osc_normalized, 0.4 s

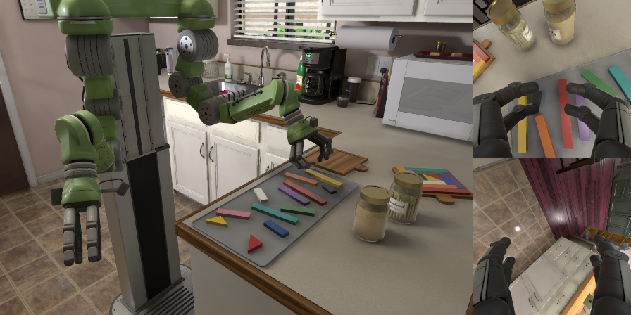R 463 -461 1093, 51 -35 -78, 72 -32 61, 126, tips 18 -74 147, 18 74 147, -18 74 147, -18 -74 147. L 585 215 1083, 59 2 -81, -28 -93 -23, 38, tips 18 27 131, 18 -27 131, -18 -27 131, -18 27 131. Base. Camera 1008 -639 1517, -61 68 -41, 75 66 0

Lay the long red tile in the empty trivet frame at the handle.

[0.021, -0.009, -0.013, 0.002, 0.005, 0.000, -1.00, 0.000, 0.000, 0.000, 0.000, 0.000, 0.000, 0.000, 0.000, 0.000, 0.000, 0.000, 0.000, 0.021, -0.009, -0.010, 0.001, 0.003, 0.000, 0.40, 0.000, 0.000, 0.000, 0.000, 0.000, 0.000, 0.000, 0.000, 0.000, 0.000, 0.000, 0.000, 0.003, -0.003, 0.000]
